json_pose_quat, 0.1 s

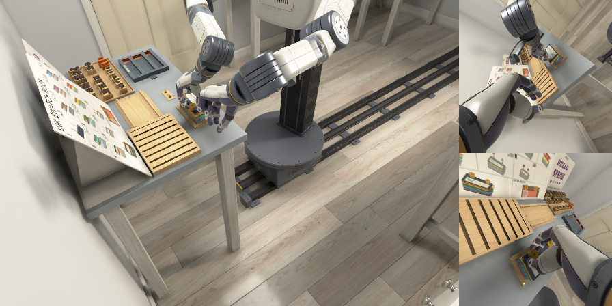R 618 54 870, 0 1 -100, 36 -93 -1, 17, tips 16 30 124, 23 61 125, 7 63 125, -10 42 56, -22 41 51. L 710 277 977, 27 -17 -95, 23 97 -11, 13, tips 15 -33 125, 24 -60 125, 7 -61 126, -10 -40 66, -21 -39 60. Base. Camera 1077 716 1467, -46 -51 -72, -69 72 -6
{"right": {"position": [0.618, 0.054, 0.870], "rotation": [0.003, -0.984, -0.181, -0.001], "gripper": 0.017, "thumb": [0.016, 0.030, 0.124], "index": [0.023, 0.061, 0.125], "middle": [0.007, 0.063, 0.125], "ring": [-0.010, 0.042, 0.056], "little": [-0.022, 0.041, 0.051]}, "left": {"position": [0.710, 0.277, 0.977], "rotation": [0.148, 0.108, 0.981, -0.070], "gripper": 0.013, "thumb": [0.015, -0.033, 0.125], "index": [0.024, -0.060, 0.125], "middle": [0.007, -0.061, 0.126], "ring": [-0.010, -0.040, 0.066], "little": [-0.021, -0.039, 0.060]}, "base": [0.000, 0.000, 0.000]}

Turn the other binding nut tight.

{"right": {"position": [0.617, 0.054, 0.870], "rotation": [0.000, -0.985, -0.175, 0.000], "gripper": 0.002, "thumb": [0.016, 0.038, 0.121], "index": [0.023, 0.056, 0.124], "middle": [0.006, 0.057, 0.123], "ring": [-0.011, 0.042, 0.056], "little": [-0.022, 0.042, 0.051]}, "left": {"position": [0.710, 0.276, 0.977], "gripper": 0.014, "thumb": [0.015, -0.032, 0.125]}}
